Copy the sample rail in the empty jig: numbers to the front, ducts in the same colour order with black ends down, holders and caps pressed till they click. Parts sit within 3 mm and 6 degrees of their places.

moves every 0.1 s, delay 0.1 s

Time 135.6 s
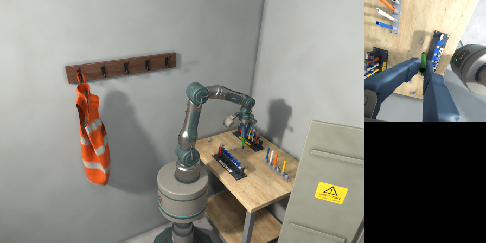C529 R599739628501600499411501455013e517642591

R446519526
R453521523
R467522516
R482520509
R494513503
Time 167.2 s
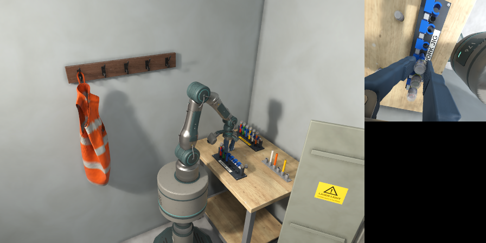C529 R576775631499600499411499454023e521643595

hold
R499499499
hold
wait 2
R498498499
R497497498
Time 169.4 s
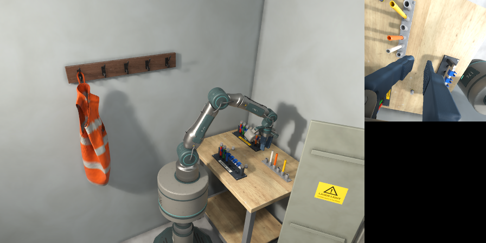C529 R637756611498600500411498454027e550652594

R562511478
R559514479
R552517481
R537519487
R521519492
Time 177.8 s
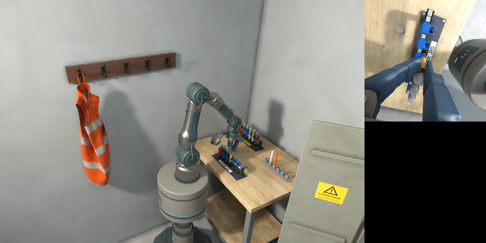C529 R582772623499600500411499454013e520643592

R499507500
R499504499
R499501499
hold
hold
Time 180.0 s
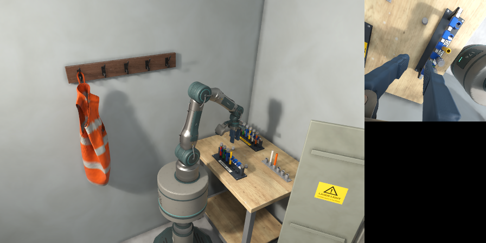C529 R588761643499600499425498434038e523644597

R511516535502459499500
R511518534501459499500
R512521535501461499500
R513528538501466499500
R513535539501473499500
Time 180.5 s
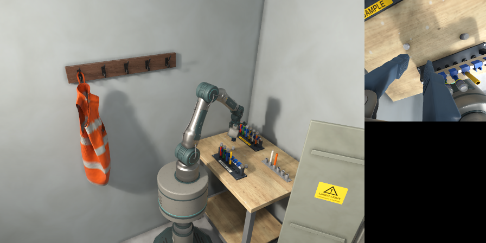C529 R594770662500600500485500401038e535649610

R511543534500485500500
R508546526501494499500
R505540514
R501529505
R500515500
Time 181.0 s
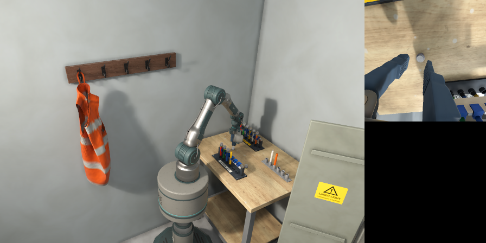C529 R599791676500600500505500400038e548661627

R499506499
R499501498500501500500
hold
hold
R500498499
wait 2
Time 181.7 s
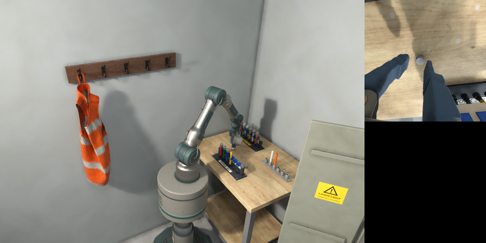C529 R599794676500600500504500400038e550663628

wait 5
R500505498
R501511499
R501517499
R500517500
R499514499
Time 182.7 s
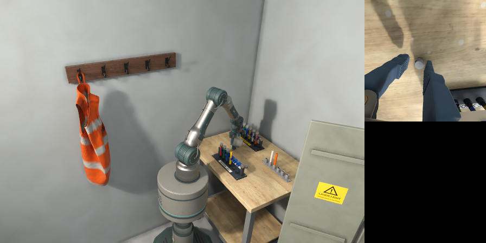C529 R599799676500600500504500400038e552665630

R499509499
R499504498
hold
hold
R500498499501499500462
hold
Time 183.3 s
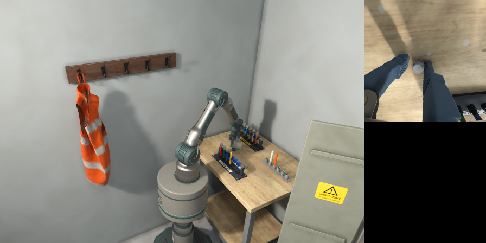C529 R599803675500600500504500400038e554667632

R499499499500500500500
hold
hold
hold
hold
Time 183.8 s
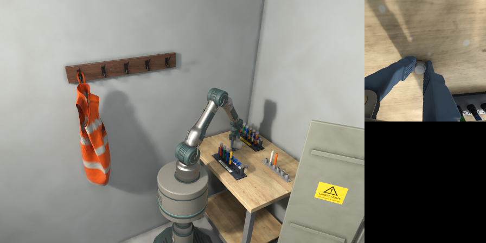C529 R599803676500600500504500400023e554667632

hold
R499488498500501500500
R498475494500504500500
R493458482500513500500
R488450468501522500500
R484449457501529500500
R483453450500533501500
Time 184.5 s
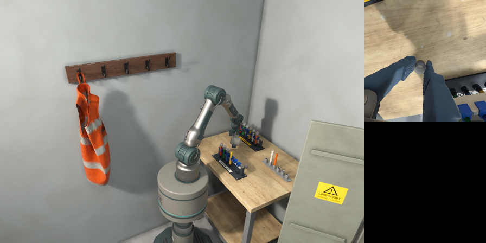C529 R597789669501600501488501401023e546658623

R482458447499536501500
R481460445499537501500
R479463444499536501500
R479466443499534501500
R479476442499530501500
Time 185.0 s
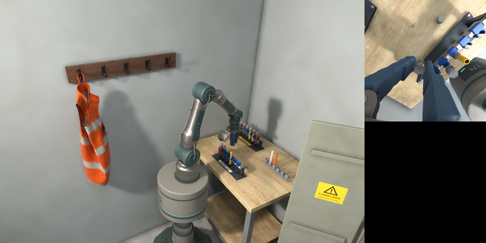C529 R588768644501600501433501426023e527645600

R480486445499525501500
R486503462499516501500
R493514481
R499515494
R499507498
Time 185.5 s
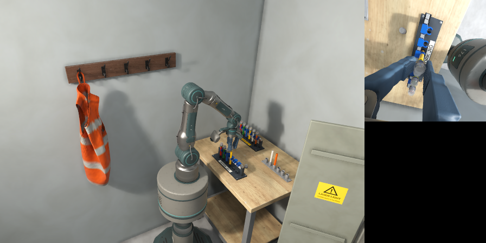C529 R581765622500600501411500454023e514642589

R499501499
hold
hold
hold
hold
hold
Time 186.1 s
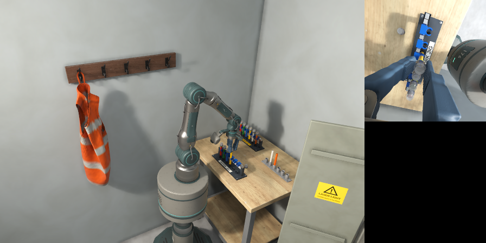C529 R581767622500600500411500454023e515642590

hold
R499499500
hold
hold
R499499500
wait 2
R499500500
R498503501499501501500
R498507501
R499510500
R500513499
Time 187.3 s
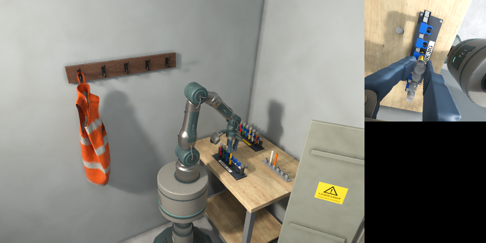C529 R581769623499600499411498455023e517642591

R499514499
R499513499
R499510500
R499508499
R499510499
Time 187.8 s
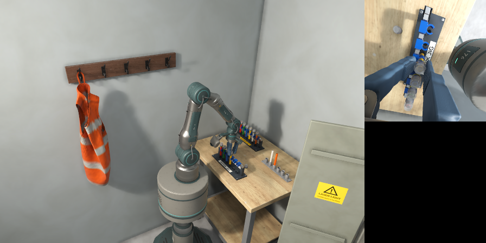C529 R581774623499600499411499455023e521643593

R498511499
hold
R498506499
R498501499
R498496499
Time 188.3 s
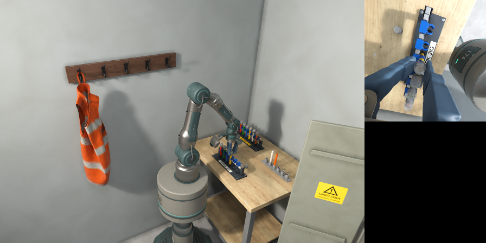C529 R581774623500600500411500455023e521643593

R498492499
R498491499
hold
hold
hold
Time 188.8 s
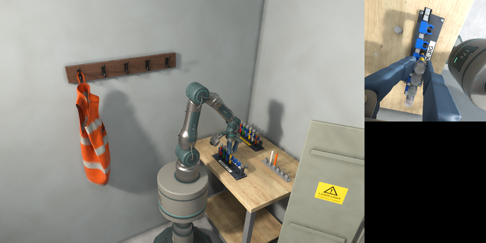C529 R581772623499600499411499455023e519643592

R499509499
R499516499
R499510499
R498500499499500501510
R499499499
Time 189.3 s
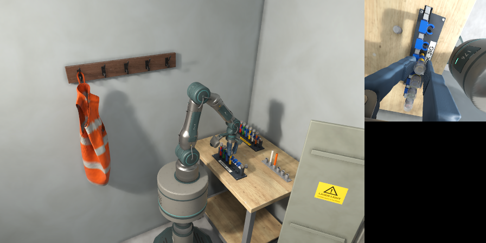C529 R581774622500600500411499455023e521643593

hold
hold
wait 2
R498499499
R497497498
R497487498
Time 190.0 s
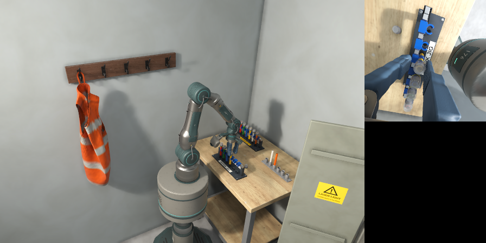C529 R581775622499600499411498455033e521643593

R500474499500500500494
R510458500
R522450501
R542458502501500500500
R557474503
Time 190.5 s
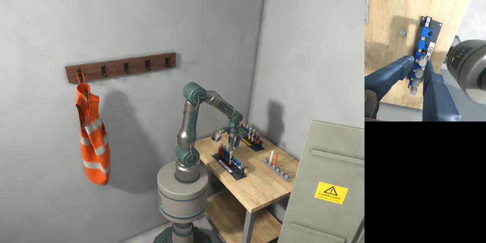C529 R584760622499600499411498455027e515642589

R567491503
R569500504500500499500
R569505503
R568507503
R568510503500501498500
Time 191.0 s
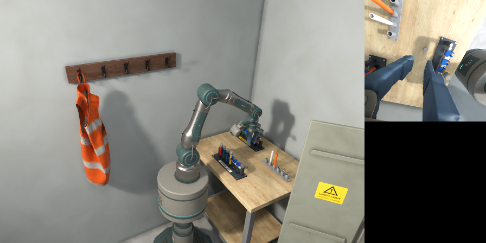C529 R616754625498600500411498454027e537647596

R567513504
R564516503
R558518503501500498500
R541521502
R523520501
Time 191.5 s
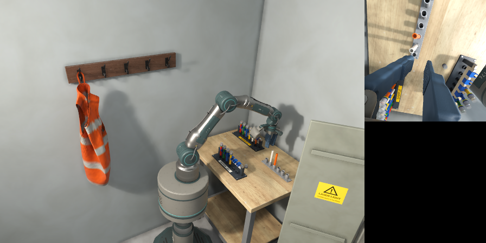C529 R649761627499600500411499455027e564662602

R508514500
R502506500
hold
hold
hold
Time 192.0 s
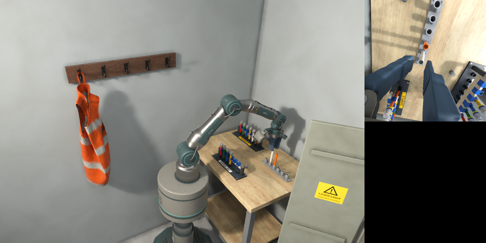C529 R655767627500600500411500455027e570667603

R501505499
R502511499499499500500
R501517499
R500518500
R499515499
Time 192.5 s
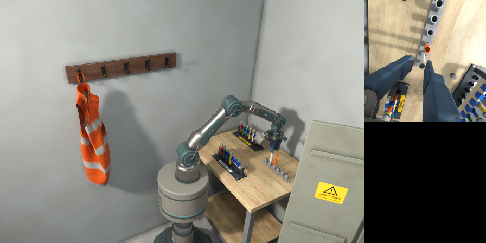C529 R656773627500600499411500454027e572668604

R499510499
hold
hold
R499499500
R499499500500500500482
hold
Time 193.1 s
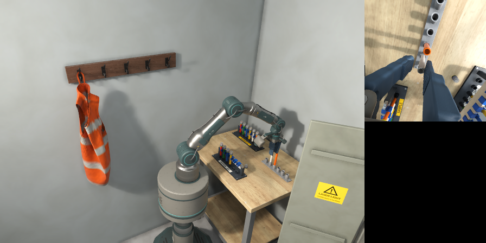C529 R656777627500600499411500454027e574670604

hold
hold
hold
hold
R499499500500500500496
hold
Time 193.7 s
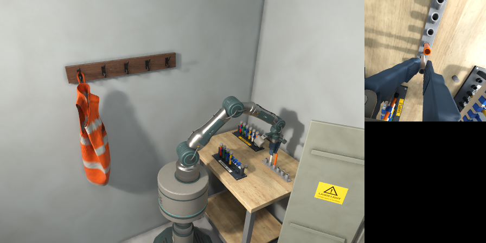C529 R656777627500600499411500454013e574670604

hold
R499489500
R498477500
R495459499
R490448498
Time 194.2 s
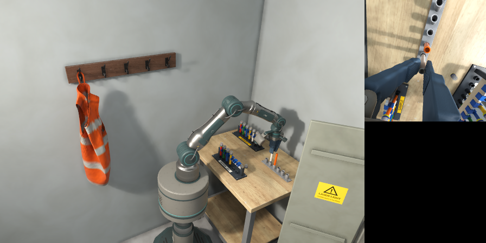C529 R656771627500600499411500454013e572669604

R476447496
R461454493
R449465491
R444473490
R441482490
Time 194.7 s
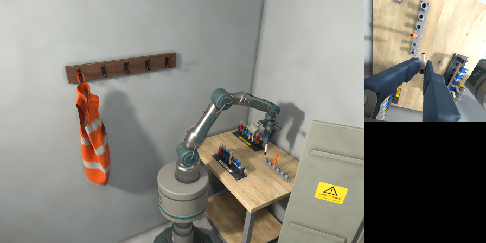C529 R640749624501600500411501454013e555655599

R439486490
R437490490
R437492490500500501500
R437496489
R438500489
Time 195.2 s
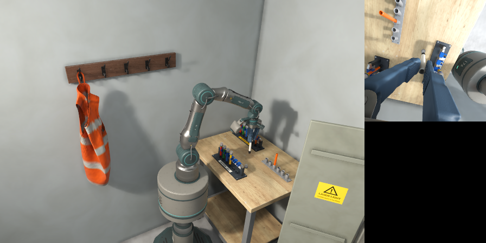C529 R609743618501600500411501455013e527644592

R443509490
R451516492
R469522495
R485521497
R495514499
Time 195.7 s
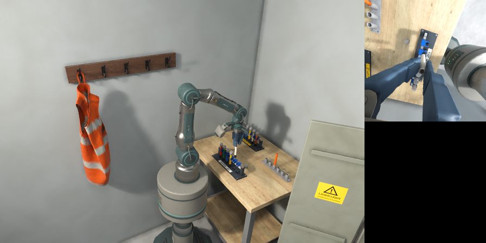C529 R587750614501600500411500455013e507642586

R498506500
hold
hold
hold
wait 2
R500502499
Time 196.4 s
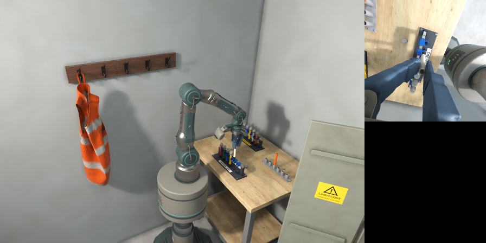C529 R586753614500600500411500454013e509642586

R500505500500500501500
R500507500
R500509500
R499514499
R499519499
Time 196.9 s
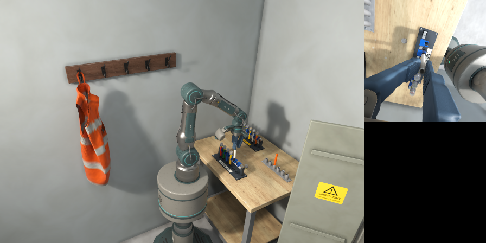C529 R587756614499600499411499454013e511642587

R499524500
R499527500
R499527500
R499524499
R499519499
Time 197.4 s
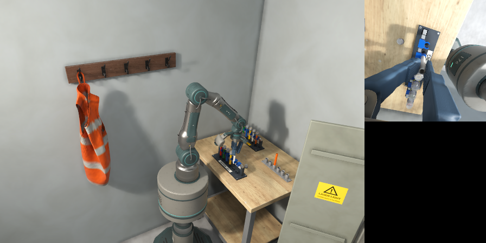C529 R587768614499600499411499454013e519643590

R498514500
R499509500
R499505500
R499502499
hold
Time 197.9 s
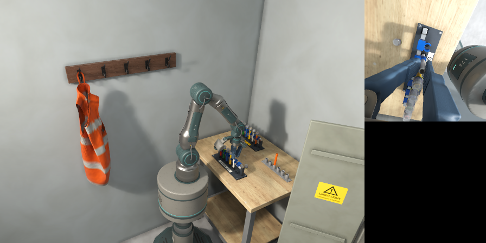C529 R587776614499600500411499454013e524643592

hold
R499500500499500500510
hold
hold
hold
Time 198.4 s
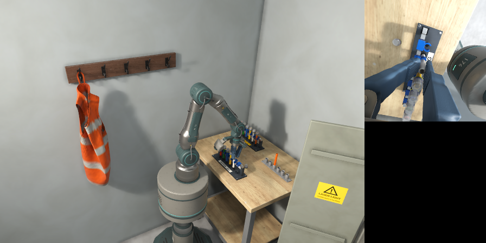C529 R586776614499600499411499455019e525644592

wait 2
R498499499
R497497498
R497488498
R499475499500500500515
R505459502501497500500
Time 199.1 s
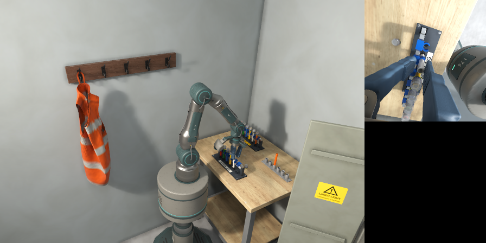C529 R586775614499600499411499454023e523643591

R514453504501493500500
R530477508500489500500
R543512511500487500500
R546542512500485500500
R539552510501485499500
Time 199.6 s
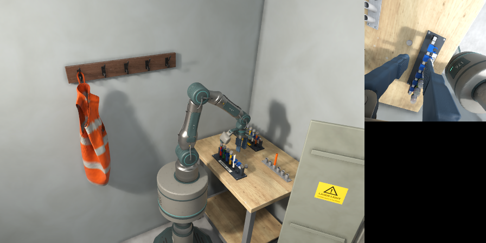C529 R596763617499600499418499443038e525644592

R526556506501487498500
R516554504500489498500
R508545502500493499500
R503532501500497499500
R500517499
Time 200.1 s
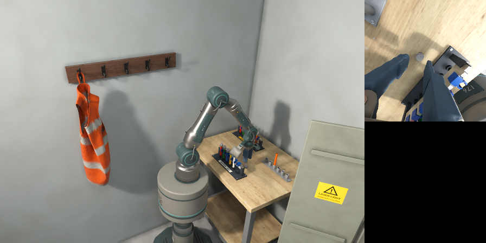C529 R610789620499600500432499427038e550653600

hold
R499501500
hold
hold
hold
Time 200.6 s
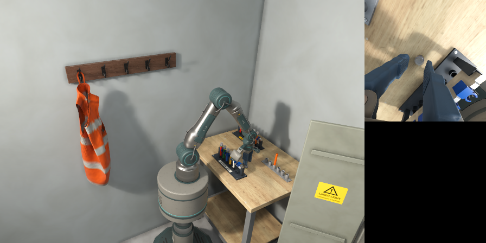C529 R610794620500600500432500427038e554655601

hold
R500505500
R501512500500499500500
R501518500
R500518500
R498515500
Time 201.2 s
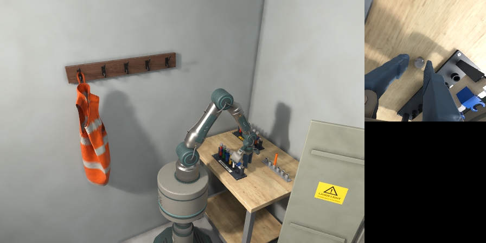C529 R611798621500600500433500426038e557657603

R499510500
hold
hold
R499499500500500500462
hold
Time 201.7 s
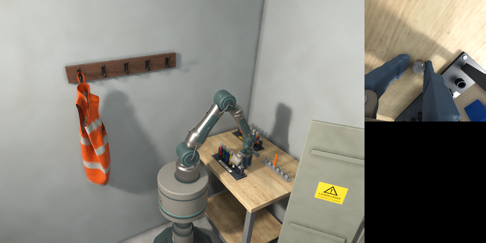C529 R610803621500600500433500426038e560660604

hold
hold
hold
hold
hold
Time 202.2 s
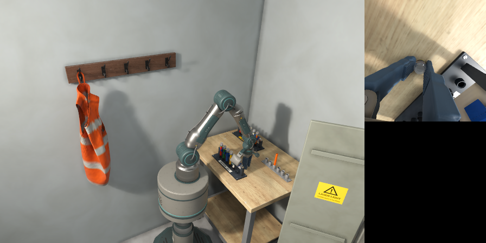C529 R610803621500600500433500426023e560660604

hold
R499490499
R499478499500501499500
R496460499500505499500
R492448498500509500500
R486441496500512501500
R480442494501514501500
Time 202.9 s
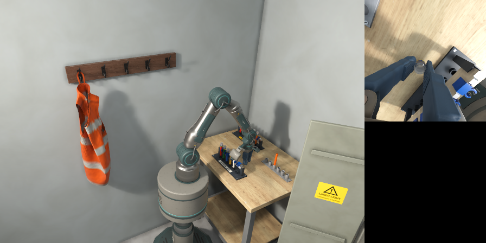C529 R609790620501600500428500431023e550653600

R470447492501515500500
R461454490500514500500
R454465488500512501500
R455477488500510501500
R468495491500506501500
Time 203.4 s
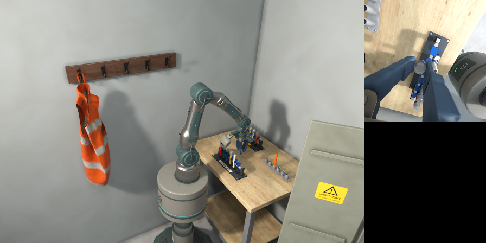C529 R594765616501600500414501450023e522643591

R483509495
R494512499
R498506500
hold
R498499499
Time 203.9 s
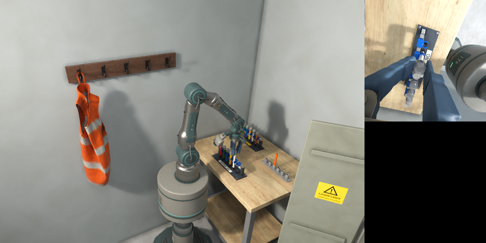C529 R585767614500600500411500454023e516642589

hold
hold
hold
R500501500499500502500
R500504500498500503500
R500508500
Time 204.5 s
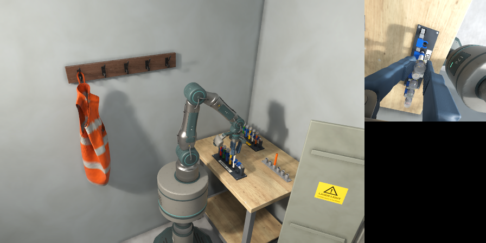C529 R585767613500600500411500454023e516642589

R499510500
R498512499
R498514499
R500513500
R500511500
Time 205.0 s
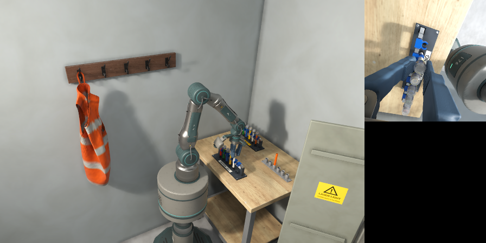C529 R585773613498600498411497454023e522643591

R499508500
R498509499
R498510499
hold
R497506499
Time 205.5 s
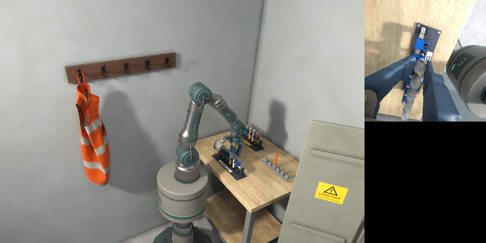C529 R585774614499600499411499454023e523643592

R497500499
R498495499
R498491499
R498491499
hold
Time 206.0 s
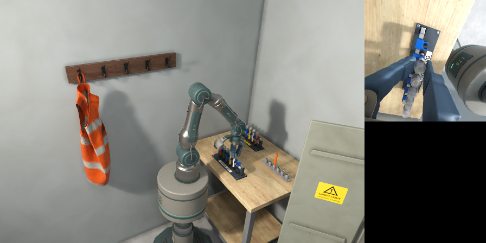C529 R585773614498600499411498454023e522643591

hold
hold
R498509499
R498516499
R498510499
